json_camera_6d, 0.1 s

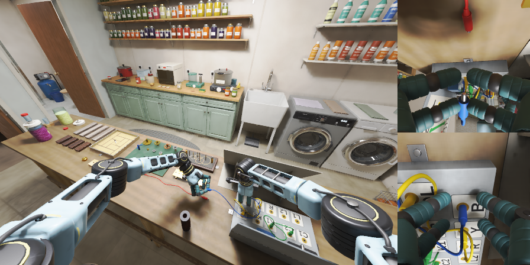R 236 330 667, 18 83 53, 39 -56 73, 27, tips 19 -22 131, 19 22 131, -19 25 132, -19 -25 132. L 40 303 678, 61 78 12, 51 -50 70, 4, tips 19 10 109, 19 -10 109, -19 -11 109, -19 11 109. Base. Camera 729, 0 -81 -59
{"right": {"position": [0.236, 0.330, 0.667], "rotation": [-0.903, -0.074, 0.424, 0.389, -0.559, 0.732], "gripper": 0.027, "thumb": [0.019, -0.022, 0.131], "index": [0.019, 0.022, 0.131], "middle": [-0.019, 0.025, 0.132], "ring": [-0.019, -0.025, 0.132]}, "left": {"position": [0.040, 0.303, 0.678], "rotation": [-0.602, 0.368, 0.709, 0.512, -0.504, 0.696], "gripper": 0.004, "thumb": [0.019, 0.010, 0.109], "index": [0.019, -0.010, 0.109], "middle": [-0.019, -0.011, 0.109], "ring": [-0.019, 0.011, 0.109]}, "base": [0.000, 0.000, 0.000]}

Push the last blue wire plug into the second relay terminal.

{"right": {"position": [0.225, 0.294, 0.640], "rotation": [-0.909, -0.147, 0.390, 0.403, -0.550, 0.732], "gripper": 0.027, "thumb": [0.019, -0.022, 0.131], "index": [0.019, 0.022, 0.131], "middle": [-0.019, 0.023, 0.131], "ring": [-0.019, -0.023, 0.131]}, "left": {"position": [0.040, 0.303, 0.678], "rotation": [-0.602, 0.368, 0.709, 0.512, -0.504, 0.696], "gripper": 0.004, "thumb": [0.019, 0.010, 0.109], "index": [0.019, -0.010, 0.110], "middle": [-0.019, -0.002, 0.103], "ring": [-0.019, 0.002, 0.103]}, "base": [0.000, 0.000, 0.000]}
